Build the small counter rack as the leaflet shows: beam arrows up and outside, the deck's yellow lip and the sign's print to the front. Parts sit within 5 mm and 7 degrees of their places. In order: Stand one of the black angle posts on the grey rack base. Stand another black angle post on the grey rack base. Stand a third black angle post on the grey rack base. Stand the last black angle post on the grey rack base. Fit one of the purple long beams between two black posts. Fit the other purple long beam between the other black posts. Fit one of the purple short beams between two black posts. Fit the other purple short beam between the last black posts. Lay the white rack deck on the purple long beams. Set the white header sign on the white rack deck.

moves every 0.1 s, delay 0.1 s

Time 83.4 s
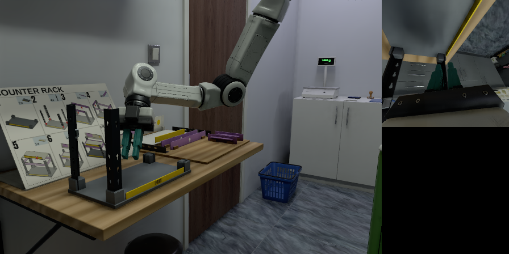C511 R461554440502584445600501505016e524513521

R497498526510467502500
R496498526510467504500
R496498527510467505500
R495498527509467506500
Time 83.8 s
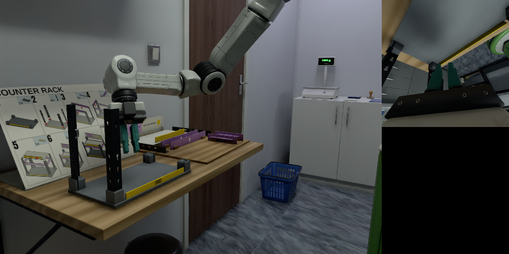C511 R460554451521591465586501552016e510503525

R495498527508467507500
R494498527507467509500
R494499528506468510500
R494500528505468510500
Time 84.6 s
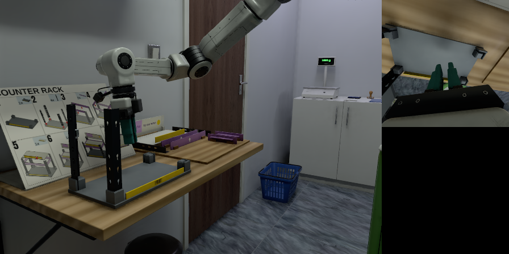C511 R455553473510599498511501599016e504493537

R497504533498468513500
R499506536496468513500
R500508539495468512500
R502509541494468510500
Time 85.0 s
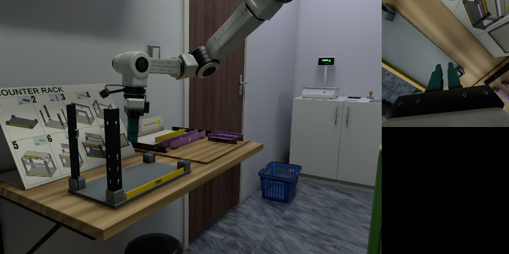C511 R454555488491600496464500593016e513493552

R503509541493467509500
R504508538493467507500
R504506535494467505500
R503504532494466503500e516492517
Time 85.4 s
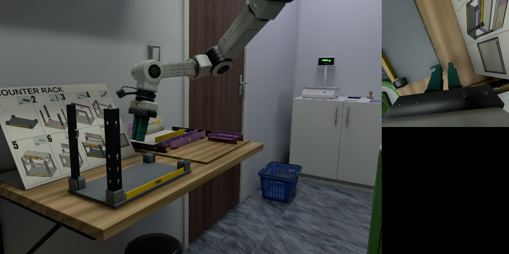C511 R455559506484596479421500561016e530489571

R502504531494465503500e510494511
R502503529494465502500e502494506
R503503527495465501500
R503502526495465500500
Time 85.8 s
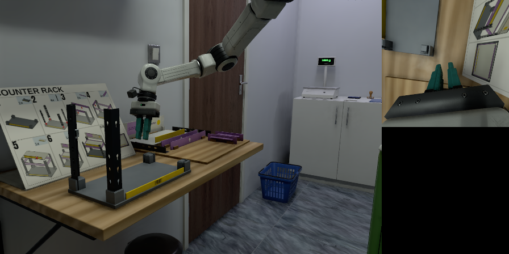C511 R456561518493594466402500521016e532487574

R503502525495465500500
R503502524495466499500
R503502523496466499500
R503502521497465498500
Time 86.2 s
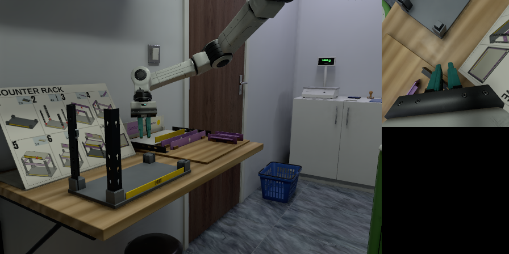C511 R458562530515590460406500465016e523482572

R503503519497465498500
R503504516497467498500
R503504512498470498500
R502502507499479499500
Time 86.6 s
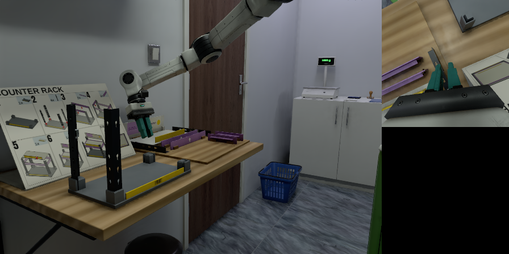C511 R459563537534588467430500428016e514479567

R502501503500488499500
hold
R500500500501498500500
hold
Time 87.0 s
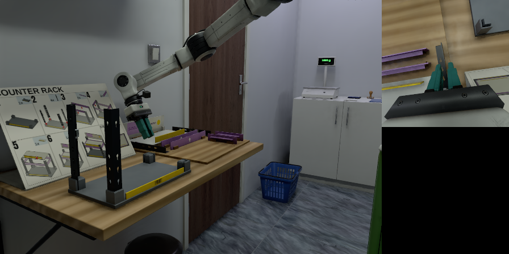C511 R460564539541587474447500415016e509477564

R500500500500500500500
hold
hold
hold
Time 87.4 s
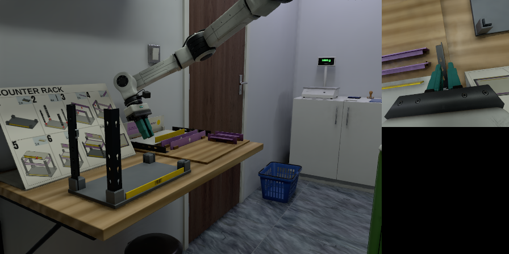C511 R459564539541587475448500415016e509477563

R505506499
R509513497
R510516496
R508516496
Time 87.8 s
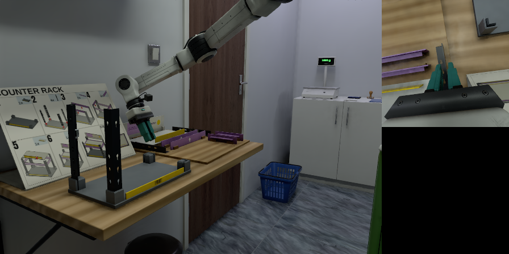C511 R462569538542587475448500415016e511480563

R507514497
R506511497
R503506498
R501502499
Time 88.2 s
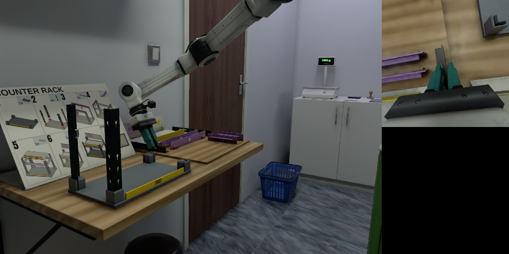C511 R465573537541587475448500415016e512482562

hold
R500499500500500500484
R500499500
hold
hold
